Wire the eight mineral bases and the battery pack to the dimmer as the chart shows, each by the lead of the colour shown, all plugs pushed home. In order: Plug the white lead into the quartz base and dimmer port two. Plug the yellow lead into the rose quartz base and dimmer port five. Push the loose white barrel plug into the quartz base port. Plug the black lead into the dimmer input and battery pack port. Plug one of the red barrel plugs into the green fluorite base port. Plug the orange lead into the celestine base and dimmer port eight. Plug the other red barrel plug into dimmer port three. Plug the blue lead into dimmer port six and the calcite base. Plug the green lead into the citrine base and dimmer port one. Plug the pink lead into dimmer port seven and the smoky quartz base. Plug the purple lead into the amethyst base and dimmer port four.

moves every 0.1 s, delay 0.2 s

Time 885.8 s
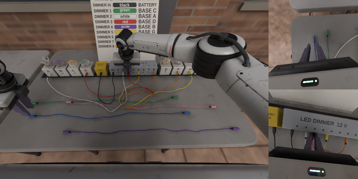C553 R489615369500596529600500502011e546536303 L379608302471595495486500599026e362533241 E500553

R501500499
hold
hold
R501500499499500500510
R501500499499500500508
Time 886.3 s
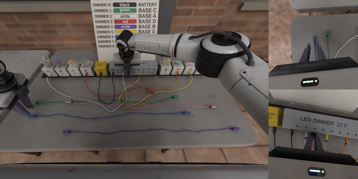C553 R489615369499595531600500503011e548536303 L379608302471595495486501599026e362533241 E500553

hold
hold
hold
hold
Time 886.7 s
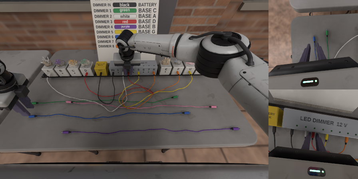C553 R489615369499595530600500503021e547536303 L379608302471595495486500599026e362533241 E500553

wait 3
R500497498
R500492495500501500507
R501484490500504500500
R501477485500507500500
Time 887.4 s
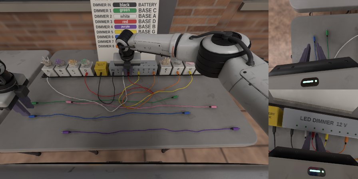C553 R489615369499595530600500503019e548535303 L379608302471595495486501599026e362533241 E500553

R502472482500511500500e506476500
R505472479499515500500
R513478477498518501500
R521486476498519501500
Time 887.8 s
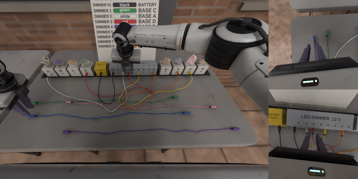C553 R490606363502595530600501492026e551528303 L379608302471595495486501599026e362533241 E500553

R529494476498519501500
R533500475499519500500
R535502474499520500500
R535503474498520501500
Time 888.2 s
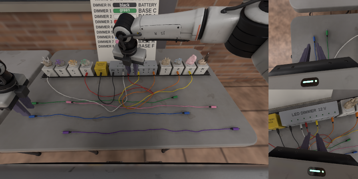C553 R498599353508596527594502465026e560521303 L379608302471596495486501599026e362533241 E500553

R535503475498519501500
R536502474498519500500
R536502474498519500500
R535503474498519501500
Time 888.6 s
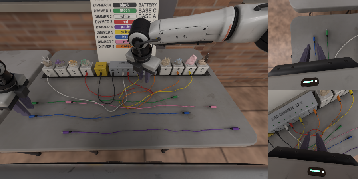C553 R514599341514596523579503439026e573518301 L379608302471596495486501599026e362533241 E500553

R535503474498520501500e526496490
R535502474498520500500
R534502474498519500500
R534502474498519500500
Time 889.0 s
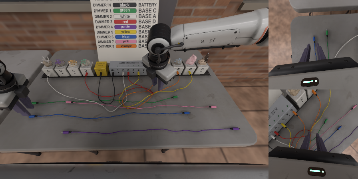C553 R529600330519597517558503419026e586517297 L379608302471596495486501599026e361533241 E500553

R534501475499519500500
R534502475499519501500
R533503475498518501500
R529505477498516500500
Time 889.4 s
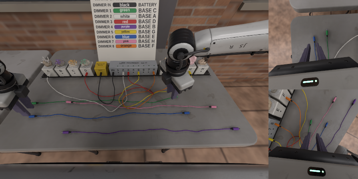C553 R544601319522597509532502405026e599517290 L379608302471596495486501599026e362533241 E500553

R521509483499512500500
R513513490499508500500
R507514495
R502511499
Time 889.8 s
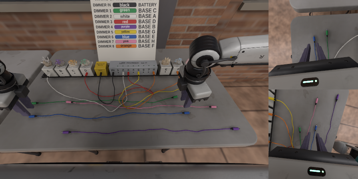C553 R557603309522598503508501400026e610519282 L379608302471596495486500599026e362533241 E500553

R500506500e497498502
Re498496501
hold
hold
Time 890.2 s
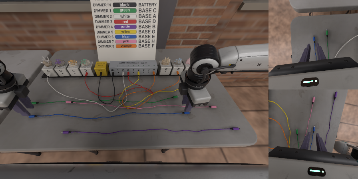C553 R558608308522598501505500400026e611520282 L379608302471595495486501599026e362533241 E500553

R503503500 L497504500
R506508500500501500500 L493508501
R510515499 L488515501500501500500
R512521499500501500500 L485520502501502500500
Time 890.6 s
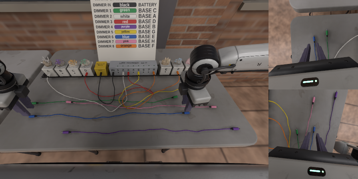C553 R559608308522598501505500400026e611520281 L379608302471595496486500599026e362533241 E500553

R511525500500501500500 L485523501501502500500
R509525500500501500500 L488524501
R505520500500501500500 L493521501500501500500
R502515500 L497516500
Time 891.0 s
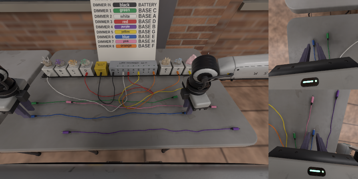C553 R563617308522598501503500400026e614525280 L373617303471596497488500599026e361534239 E500553

R501510500 L498510500501501500500
R501505500 L500506500
hold
hold
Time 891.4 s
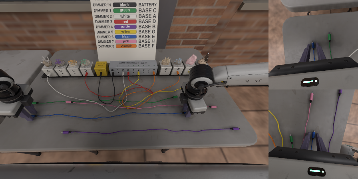C553 R565624307522598500503500400026e614528280 L371624303471596497489500599026e361535240 E500553

R499500500500500500474 L500501500500500500474
hold
R500500500
hold
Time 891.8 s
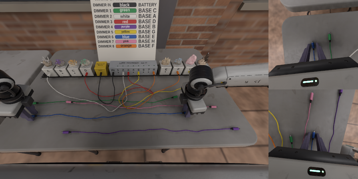C553 R565625308522598501503500400026e614529280 L371624303470595497490500599025e361535240 E500553

hold
hold
hold
hold
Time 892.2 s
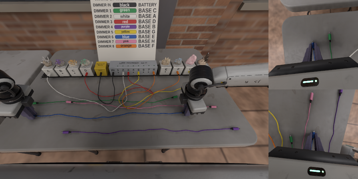C553 R565625308522598501503500400011e614529280 L371624303471596497490500599011e361535240 E500553

R500496500 L500496501
R500491501500499500500 L502489502500501500500
R499485502501496501500 L507477506501504499500
R499480504501493501500 L512468510501508499500
R499479506501489502500 L518466518501511498500
R498481508502487502500e506489492 L525470525502513498500
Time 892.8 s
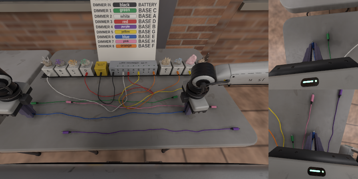C553 R565621308521598502505501400011e615527279 L372619304471596499493499600011e361535239 E500553

R498482508503486502500e506489491 L533480530503515498500
R498482508503485502500 L539490533503516498500
R498484510502485503500 L544496531502515498500e511493532
R498488513502486503500 L548498526503515497500e513492533
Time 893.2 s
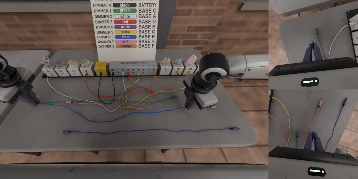C553 R564612311518598509524504403011e617523275 L383607314474596507512496599011e362533245 E500553

R497493517502486503500 L550499523503515497500
R496496519503486502500 L552500521503516497500
R496498521503486502500 L553499519503516497500
R495499521503485503500 L553499517503515497500
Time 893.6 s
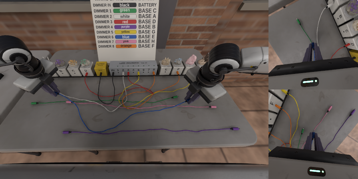C553 R563607317511598515545509411011e620521272 L404606326480597516535492593011e368531260 E500553

R495499520502485503500 L554499516503515497500e519497528
R494498520503486503500 L554499515503515497500e523495529
R493498521503486503500 L554499515503515498500
R492499520503485502500 L554499514503515498500
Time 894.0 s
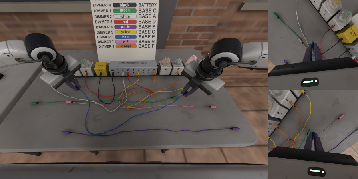C553 R561606326503598520563513424011e620522272 L427605334489596524555486582011e376530273 E500553

R492499520503485502500 L555499513503516497500
R491498519503486503500e497500504 L555500513503516497500
R490498519502486503500e496498505 L555499512503515497500
R490499518502485503500 L555499511503515497500
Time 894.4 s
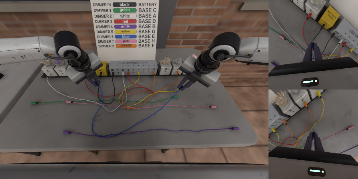C553 R558605335495597524578519440011e619523273 L452604340498596529572481566011e388530285 E500553

R490499518503485503500 L555499511503515497500
R489499518503486503500 L555499511503515497500e533501517
R490500517503486502500 L556499510503515497500
R491503516503486502500 L555499510503516497500
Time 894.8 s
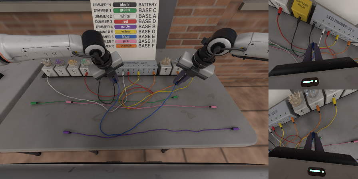C553 R553605343485596525588524460011e617524276 L476604345508594532585476547011e402531295 E500553

R494507515503486503500 L554500511503516497500
R496512512503485503500 L550503512503515497500
R497514511503486503500 L540510515503514497500
R498514510502487502500 L527516518503513497500
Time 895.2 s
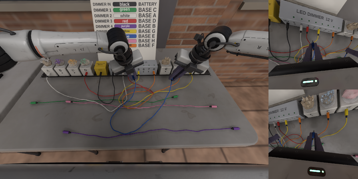C553 R550605350477594524594528481011e615526279 L501604350520593532593472525011e418532301 E500553

R499511508502490501500 L513518516502510498500
R499507505501494501500 L503515512502507499500
L499509507
hold
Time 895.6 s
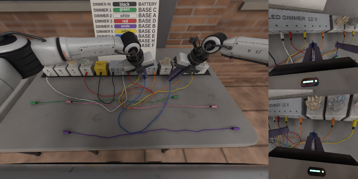C553 R549611354469593522595532500011e613531281 L514610356528591530595468506011e428538303 E500553

R500500500501500500500
Re500496500
hold
hold
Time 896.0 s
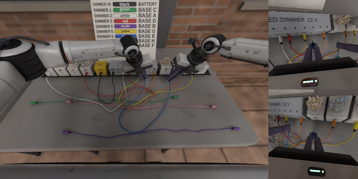C553 R548612355468592522595532502011e613532281 L514612358530590531595468503011e428540303 E500553

hold
hold
R500500503 L500500502
R500501508499500500500 L500502505
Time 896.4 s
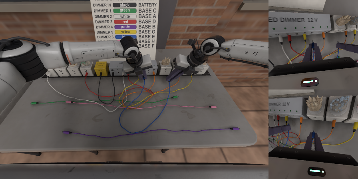C553 R548613355468592522595532502011e613532281 L513613358530590531595468503011e428540303 E500553

R499504515 L501504508
R499505520500499500500 L500505511500501499500
R499505521 L500505512
R499504520 L500504513
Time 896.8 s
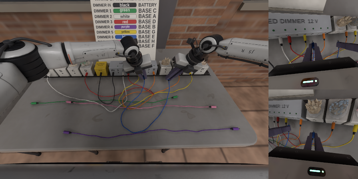C553 R548613357468592521595532502011e610533284 L513613360530590531595468503011e429541303 E500553

R500503516 L500502512
R500501513 L500501511
R500499512 L499500511
R500499512 L499499512
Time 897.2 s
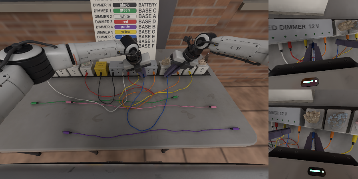C553 R548616367468592520595533503011e604535288 L513615366531590530594467502011e432543303 E500553

R500499515 L499498515
R500499517 L499497517
R500498517 L499497517
R500498515 L499497515
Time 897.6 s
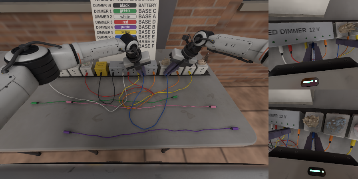C552 R548616371468593519595532503011e600537292 L513616369530591528595468502011e435544304 E500553

hold
R500499514 L499497513
R500499510 L500498509
R500500506 L500499505
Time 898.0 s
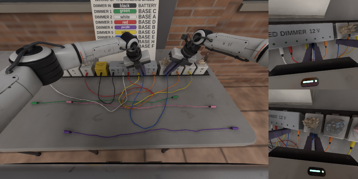C552 R548616372468593517595532503011e599537293 L513616371530592527595468502011e437544304 E500553

R500500503 L500499502
R500500501 L500500500
R500500501
hold
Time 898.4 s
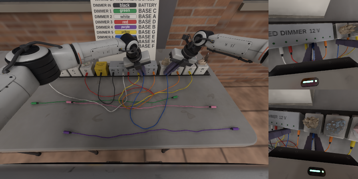C553 R548616370468593520595532503011e601536291 L513616369531591529595467502011e435544303 E500553

hold
R500500501500500500510 L500500500500500500510
R500500500500500500508 L500500500500500500508
hold
R500500500
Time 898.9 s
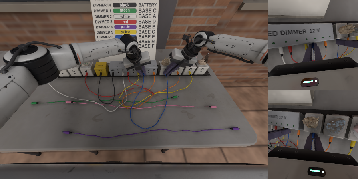C553 R548616370468592520595532503011e601536291 L513616369531590530594467502011e434544303 E500553

hold
hold
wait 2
R501497498 L499496498
R502493496500501500507 L498492495500499500507
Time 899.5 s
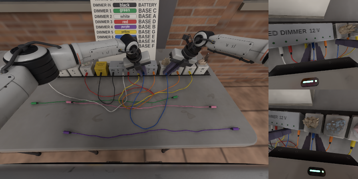C553 R548616370468592521595532503019e601536291 L513616369531590530594467502019e434544303 E500553

R504489494500503500500 L497484490500497500500
R504486492500505499500 L496477484499495501500
R504485492499508498500 L492470481498491502500
R503486493499511497500 L486470479497487502500
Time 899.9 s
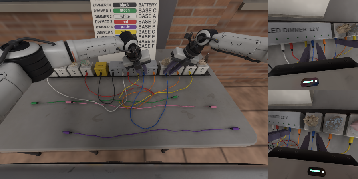C553 R549612368469592522595532500026e604535289 L512611366530590531594467505026e431541303 E500553

R503488493499514496500 L473479481497485502500
R502488493498515496500 L462489483497484503500e473482494
R502488493498515496500e498484500 L453496485496484503500
R502488493499515496500e497482500 L448500486496484503500
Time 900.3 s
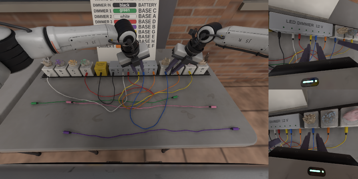C553 R550606365478594526595527482026e607529287 L504600358521592533592470524026e424532303 E500553

R502488493499514496500 L445502486496484503500
R502490492498514496500 L445503486496484503500
R501492491499515496500 L446501487497484503500
R500496489499515496500 L446502486497484503500
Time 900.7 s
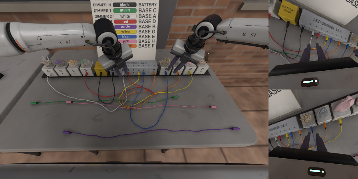C553 R552601362489595528590522461026e606522286 L481599351509594533585475547026e409528298 E500553

R499499487499515496500 L446502485496484503500
R498501486498515496500 L447502486496484503500
R498502486498515497500 L447501486497484503500
R498502486499515496500 L447501485497484503500
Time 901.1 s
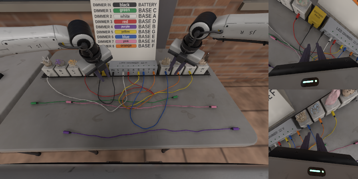C553 R551599357501596527579516441026e604517287 L457600345498596529571481568026e395527291 E500553

R497502485499514496500 L447501485497484503500e477497478
R497502485499514496500 L447501486497484503500
R498502485498515496500e487493506 L448501486497484502500
R498501486498515496500 L447501485497484503500
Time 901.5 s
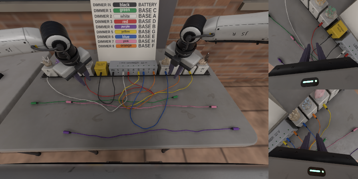C553 R550600350512596524565511425026e600515289 L434600339488596524553486584026e383527281 E500553

R497501486499515496500 L447501485496484503500
R497502485499515496500 L448501485497484503500
R498502485498515496500 L448501485497484503500
R498501484498515497500 L448501485497484503500
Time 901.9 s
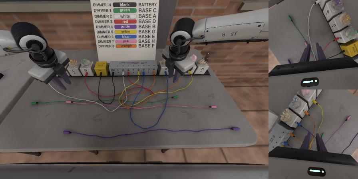C553 R549601344523596518546506411026e594513292 L410600332480597515531492595026e373528269 E500553

R497502484499514497500 L448501485497484503500e489500478
R497502485499514496500 L449501485497484503500e491498480
R497503486498514496500 L452502486497485503500
R497505488499512497500 L458505487498487503500
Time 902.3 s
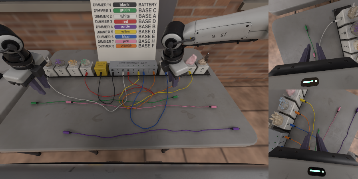C553 R548601337531594511525503403026e589512294 L387601325474596505507497600026e367529259 E500553

R498510491499508498500 L471509491498491502500
R499514494499505499500 L483513495499495501500
R500513498 L493513498
R500509500 L498509500
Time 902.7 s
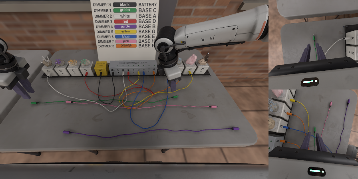C553 R547604332536593504510500400026e584513297 L372604321471596497491500600026e365530253 E500553

R500505500 L500504500
hold
hold
hold
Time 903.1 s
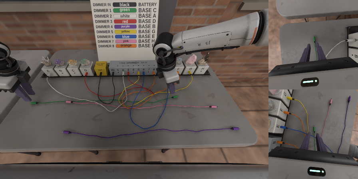C553 R547608332536593503508500400026e583516297 L370607320471596497490500599026e365531253 E500553

R503503499500498500500 L497504501
R508507499500496500500 L494508502
R513514499500494500500 L489515503500501500500
R517519498500492499500 L486521503500502500500
R516523498500491499500e509506498 L486525502500503500500
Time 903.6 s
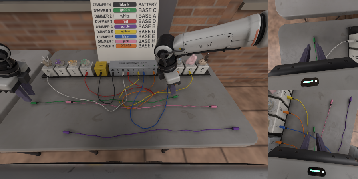C553 R549609332536593504511500401026e585516297 L369609321471596497490500599026e365531253 E500553

R512524500500491500500 L489524502
R508520501500493500500 L493521501500501500500
R505516501 L497516500500501500500
R502510501501499500500 L498510500
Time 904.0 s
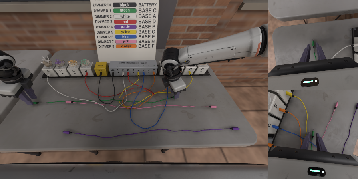C553 R555618331537593508523500403026e589520296 L364618322471596498493500600026e365534254 E500553

R501505501 L499505500
L500502500
R500501500 L500501500
R500500500500500500474 L500500500500500500474
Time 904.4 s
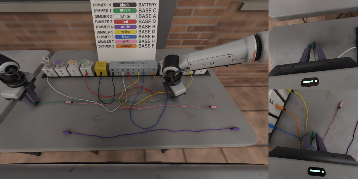C553 R556624332536593511527500404026e590522296 L362624322471596498494500600026e365535254 E500553

L500500500
hold
hold
hold
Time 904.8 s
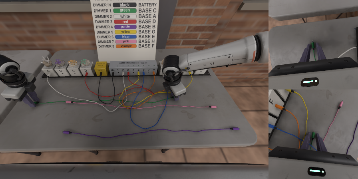C553 R556624332536593511527500404026e590522296 L362625322471596498494500600019e365535254 E500553

hold
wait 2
R500496500 L501495500
R500490500 L502489501500502500500
R500482500 L506480504500505500500
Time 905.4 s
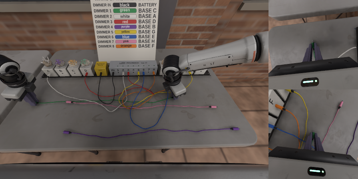C553 R556624332536593511527500404010e590522296 L362625322471596498494500600011e365535254 E500553

R500477500 L512473508500509500500
R501476500499500500500 L517470512500514500500
R503477501 L521472514500517500500
R505482501 L524478515499518500500
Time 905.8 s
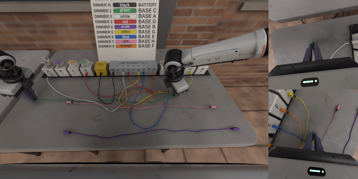C553 R556617332536593511527501404010e591519295 L365616324470596501502500600011e365533253 E500553

R508488502 L524484516499519500500
R511492502 L524489516500519500500
R512494502 L524492515501519500500
R513497502 L524495515500519500500e505494510
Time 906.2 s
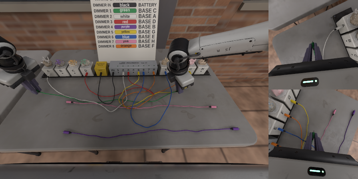C553 R559609332536593510527500404010e594515292 L375606330471595508529501596011e366531256 E500553

R515498503e508496494 L524498516500518499500
R516499504 L524500516500518499500
R516500503 L524501515500519500500
R515501503 L525500515500519500500
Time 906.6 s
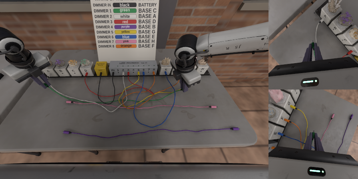C553 R565607333536593510527500404010e598514290 L386604337475595516555500584011e368529260 E500553

R514500504 L524500515501518500500
R510499505501499500500 L523500514501518499500
R504498507501497500500 L521500513500517499500
R489497513501493501500 L515501510500514500500
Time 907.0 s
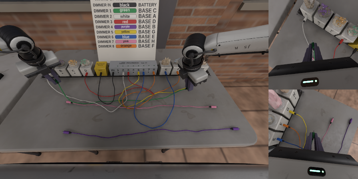C553 R571607335536593510527500404010e602514287 L396604344480595522576501565011e371529265 E500553

R473496518501488501500 L509503508500511500500
R460496519501484501500 L504505505500509500500
R451496519502482502500 L502505504500508500500
R446497515502482503500e472498514 L501504503500507500500
